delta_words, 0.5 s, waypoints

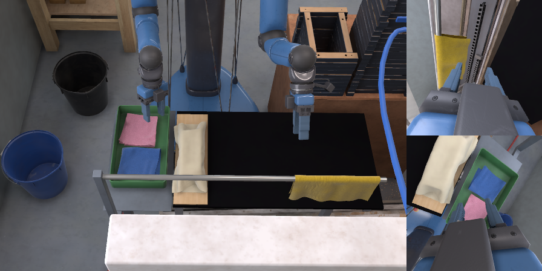R -155 1369 937, 0 94 -35, -76 -23 -60, 50. L 307 1206 763, 4 74 -67, -5 67 74, 55. Base. Camera 1542, 1 85 53, 100 -1 0

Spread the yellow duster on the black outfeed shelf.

R right 18 up 44 near 42 tipnear 12 ccw 22 tipleft 10 open 3 L left 3 up 35 near 43 tipnear 5 cw 1 close 2 B500500500
